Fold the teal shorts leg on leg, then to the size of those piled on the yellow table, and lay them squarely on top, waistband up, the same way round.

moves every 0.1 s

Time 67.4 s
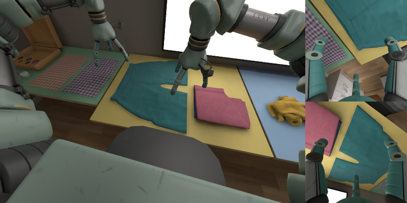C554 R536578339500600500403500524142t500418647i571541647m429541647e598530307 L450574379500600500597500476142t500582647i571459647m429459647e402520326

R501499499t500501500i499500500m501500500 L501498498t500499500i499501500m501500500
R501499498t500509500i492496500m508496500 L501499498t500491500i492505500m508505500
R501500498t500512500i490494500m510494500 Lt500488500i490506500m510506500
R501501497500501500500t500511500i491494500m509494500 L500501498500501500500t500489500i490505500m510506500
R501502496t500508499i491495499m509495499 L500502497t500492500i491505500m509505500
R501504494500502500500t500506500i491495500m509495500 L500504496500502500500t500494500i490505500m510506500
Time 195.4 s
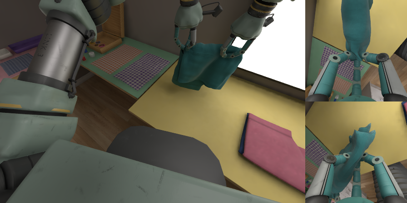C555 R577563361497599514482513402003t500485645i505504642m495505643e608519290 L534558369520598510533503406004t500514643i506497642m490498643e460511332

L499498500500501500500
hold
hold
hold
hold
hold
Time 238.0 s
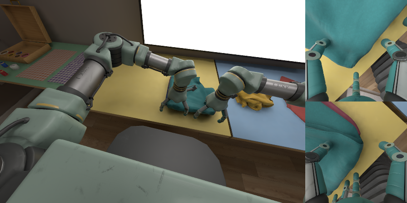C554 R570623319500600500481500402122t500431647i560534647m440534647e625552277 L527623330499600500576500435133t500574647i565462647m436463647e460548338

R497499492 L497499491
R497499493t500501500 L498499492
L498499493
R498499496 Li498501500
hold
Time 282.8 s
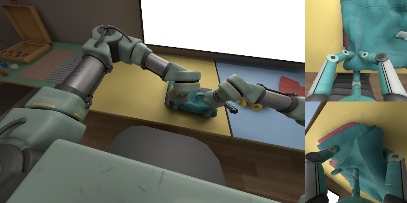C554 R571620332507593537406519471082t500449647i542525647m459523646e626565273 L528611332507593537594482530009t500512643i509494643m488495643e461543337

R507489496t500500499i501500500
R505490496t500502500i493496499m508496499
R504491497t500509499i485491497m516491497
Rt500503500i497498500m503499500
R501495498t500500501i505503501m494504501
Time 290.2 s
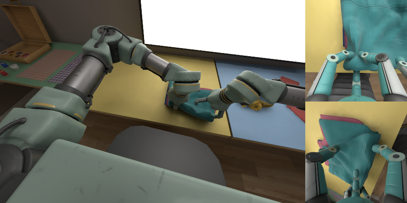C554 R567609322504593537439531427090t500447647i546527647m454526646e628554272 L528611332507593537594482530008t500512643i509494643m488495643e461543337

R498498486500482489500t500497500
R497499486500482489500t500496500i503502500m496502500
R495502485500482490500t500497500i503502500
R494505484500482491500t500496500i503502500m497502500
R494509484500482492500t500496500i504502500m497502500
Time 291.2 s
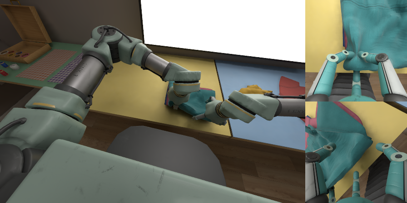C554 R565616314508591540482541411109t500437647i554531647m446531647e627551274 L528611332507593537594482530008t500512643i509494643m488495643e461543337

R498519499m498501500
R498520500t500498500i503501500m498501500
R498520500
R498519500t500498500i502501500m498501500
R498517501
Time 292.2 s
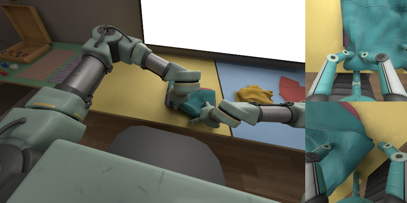C554 R564628315508591540483541410115t500434647i557533647m443533647e626559275 L528611332507593537594482530008t500512643i509494643m488495643e461543337

R500501509t500505500i495497501m506496501
R500500509t500512500i486492501m514491501
R501500511t500520500i475485499m525485499
R502499512t500521499i473485497m526485497 L499499499
R502499513t500493499i508504498m491505499
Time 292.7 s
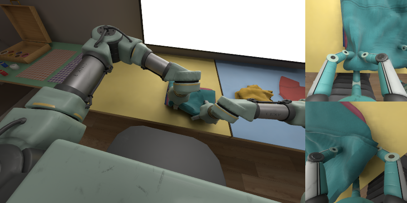C554 R565628320508591540483541410062t500456647i532519646m469518646e626559276 L528611332507593537594482530008t500512643i509494643m488495643e461543337

R502498513t500488500i514508500m485509500
R502499513t500483499i517510500m482511500
R502499512t500494500
R501499509t500499500
R500498506i502501500
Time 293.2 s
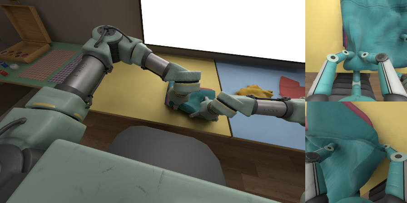C554 R566628324508591540483541410102t500440647i550529646m450529646e625559276 L528611332507593537594482530008t500512643i509494643m488495643e461543337

R500498504
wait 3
R499499499
hold
hold
Ri501499500
R499498499t500502500i499499500m501499500
hold
R499496499t500504500i494497500m506496500
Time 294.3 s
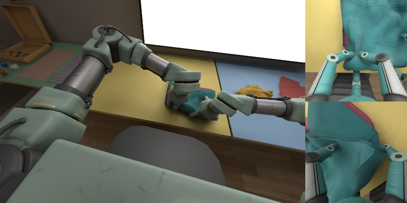C554 R566628325508591540483541410100t500442647i551529646m450529646e625559276 L528611332507593537594482530008t500512643i509494643m488495643e461543337

R498494499t500514499i482489499m519489499
R498493499t500525497i469482494m531482494
R498492499t500531494i464479489m536479489
R498493499t500528492i470483488m530483488
R498493499t500516497i485492496m514492496
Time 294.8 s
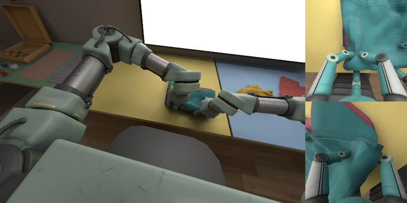C554 R566626325508591540483541410017t500478640i513507637m488507637e625558276 L528611332507593537594482530008t500512643i509494643m488495643e461543337

R498493498t500505500i497498501m503498501
R498493498t500490504i511507506m489507506
R498493498t500485505i517511507m482511508
R499493498t500480504i523514506m476514507
R499493498t500493502i511507504m488507504
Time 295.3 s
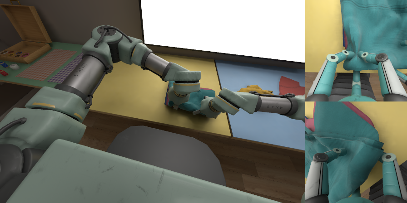C554 R566624325508591540483541410056t500463646i531518646m470518646e625557276 L528611332507593537594482530008t500512643i509494643m488495643e461543337

R499494497t500495501i508504501m492504501
R498494497t500478500i500500501m499500500
R498494497t500486500
R498494497t500500499i496498500m504498500
R498494497t500511500
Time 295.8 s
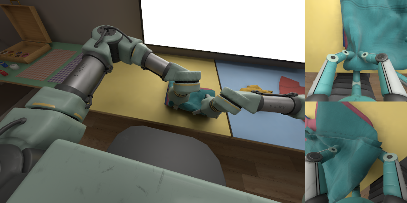C554 R566622324508591540483541410065t500452647i532518647m468519647e626556276 L528611332507593537594482530008t500512643i509494643m488495643e461543337

R498494497t500512500i495497499m505497500
R498495497t500512500
R498495497t500512500i495497500m504497500
Rt500508500i499499500m502499500
R498496498t500506498i490494497m511494497
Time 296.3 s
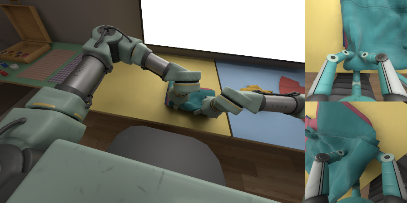C554 R565621323508591540483541410046t500469647i527515647m473516647e626555276 L528611332507593537594482530008t500512643i509494643m488495643e461543337

R498496498t500503500i497498500m503498500
R498496498t500504500i497498500m504498500
R498496498i498499501m502498501
R499496497t500507500m503498500
Rt500504500i496498500m504497500
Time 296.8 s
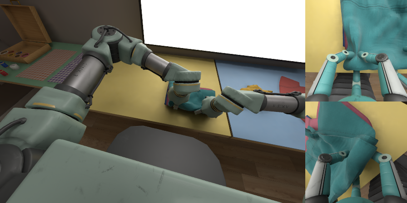C554 R565620323508591540483541410033t500476646i521512646m479512647e626554276 L528611332507593537594482530008t500512643i509494643m488495643e461543337

R499497497t500507500i496498500m504497500
R499497498i496498500m504498500
R498497498t500504500i496497500m504497500
Rt500504500i496497500m504498500
Rt500507497i491495495m509494495
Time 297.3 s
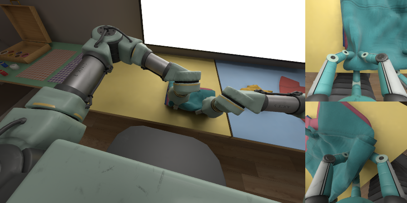C554 R565620322508591540483541410021t500482647i516509647m484509647e626554276 L528611332507593537594482530008t500512643i509494643m488495643e461543337

R499498499t500517492i479488488m521488487
Rt500522487i473485481m527484480
Rt500519490i478487485m523487484
Rt500522487i476486481m524485481
Ri475485480m524484480
Ri474485480m525484480
Rt500522486
hold
hold
Ri474485479
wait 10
R499498499 L499498500
R499497500 L499497500
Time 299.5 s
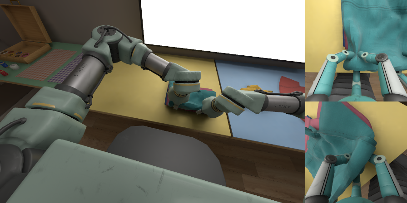C554 R565620322508591540483541410007t500487644i510506643m492506643e626554276 L528611332507593537594482530008t500512643i509494643m488495643e461543337

R500495501500500499500 L499496502
R500492502 L499494503500500499500
R500490504499500498500 L499493506
R501488505499500497500 L500491507
R501486507499500496500 L500489509500500498500
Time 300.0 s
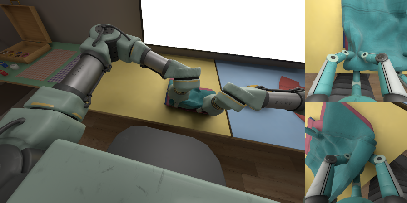C554 R566617324510591539484541410007t500487644i510506643m493506643e625552277 L528609334507593537594481530008t500512643i509494643m488495643e460542338

R502483509499500496500e494483508 L501487511e493498501
R503481511499500496500 L501485513499500498500
R503479513499500495500 L501483515499500498500
R503477515499500494500 L501482517499500498500
R503474517499500494500 L501479517500500497500
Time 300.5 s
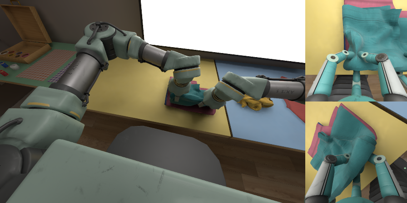C554 R567610328515591538486540409007t500487644i510506643m493506643e623546280 L529604339510593536593479530008t500512643i509494643m488495643e457540338

R503473518499500493500 L501478518500500497500
R503472518499500493500 L501476518
R503472518498500493500 L502476519500500498500
R502473518498500493500 L502477519500500498500
R502473519498500494500 L502477519500500497500
